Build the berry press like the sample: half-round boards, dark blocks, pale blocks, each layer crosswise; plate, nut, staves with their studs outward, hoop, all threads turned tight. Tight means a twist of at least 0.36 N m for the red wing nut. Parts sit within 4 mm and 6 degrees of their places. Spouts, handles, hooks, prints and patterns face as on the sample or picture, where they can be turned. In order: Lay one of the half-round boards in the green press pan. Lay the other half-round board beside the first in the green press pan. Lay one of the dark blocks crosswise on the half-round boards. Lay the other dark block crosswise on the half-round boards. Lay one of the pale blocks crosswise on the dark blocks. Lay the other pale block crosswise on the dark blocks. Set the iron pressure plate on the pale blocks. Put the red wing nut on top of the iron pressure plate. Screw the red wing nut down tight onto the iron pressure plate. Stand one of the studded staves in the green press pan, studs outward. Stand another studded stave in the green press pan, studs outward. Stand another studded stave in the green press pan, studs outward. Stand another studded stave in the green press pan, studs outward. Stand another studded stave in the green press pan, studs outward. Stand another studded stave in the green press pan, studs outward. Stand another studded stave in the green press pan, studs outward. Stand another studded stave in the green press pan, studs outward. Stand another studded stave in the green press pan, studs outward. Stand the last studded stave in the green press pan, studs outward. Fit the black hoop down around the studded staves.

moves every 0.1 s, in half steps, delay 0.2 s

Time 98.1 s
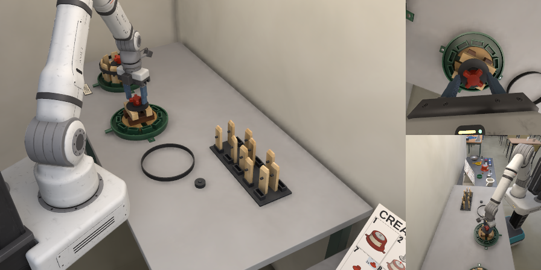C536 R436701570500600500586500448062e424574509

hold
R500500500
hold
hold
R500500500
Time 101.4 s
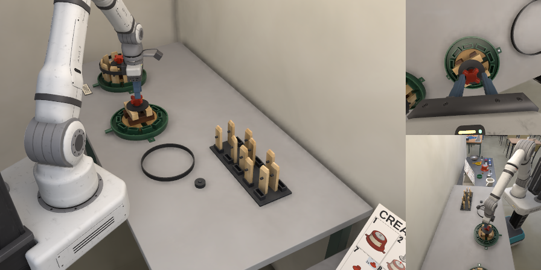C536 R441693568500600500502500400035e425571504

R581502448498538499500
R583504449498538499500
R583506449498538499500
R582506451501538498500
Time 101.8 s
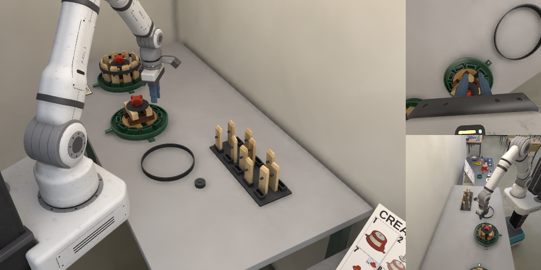C536 R455693559500600500478500402023e433568499

R582504451501540498500
R583504449500540500500
R583504449498538499500
R583506449498538499500
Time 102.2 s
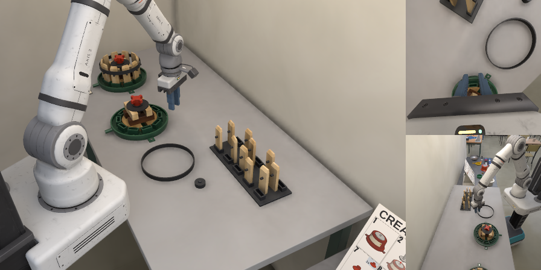C536 R472694548500600501452501412023e441568494

R582506451498538499500
R583504449500538500500
R583504449500538500500
R580504450500538500500
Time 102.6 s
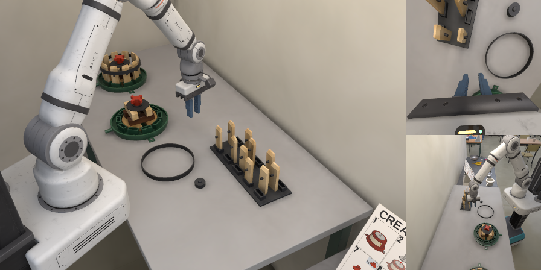C536 R491696537500600500428500431023e450569490

R573506454498534499500
R562504464499528497500
R536502478499516497500
R513500492500506500500
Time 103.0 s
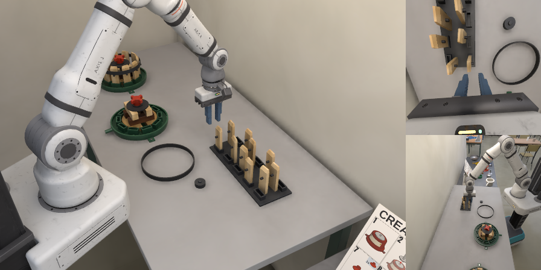C536 R507697527500600500413500451023e459571485

hold
R500500500500500500500
R500502500
R500520500
R498540499
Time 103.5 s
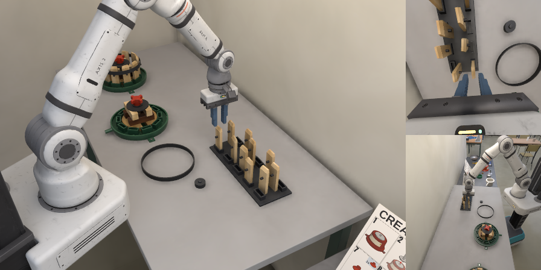C536 R510697525500600500411500455023e461572484

R498546499
R500538500
R500520500
R500508500
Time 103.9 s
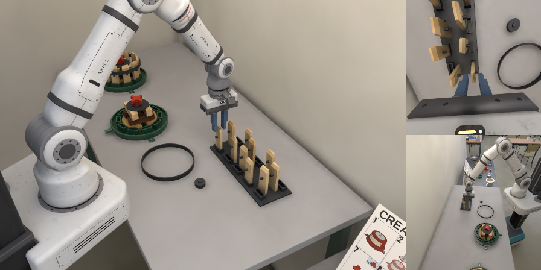C536 R510703525500600500411500455023e464575486

hold
R498500499500500500477
hold
hold
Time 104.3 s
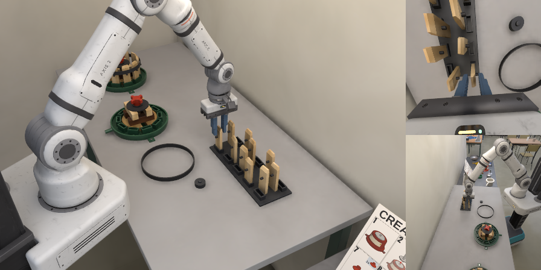C536 R510706525500600500411500455023e465576487

hold
hold
hold
hold
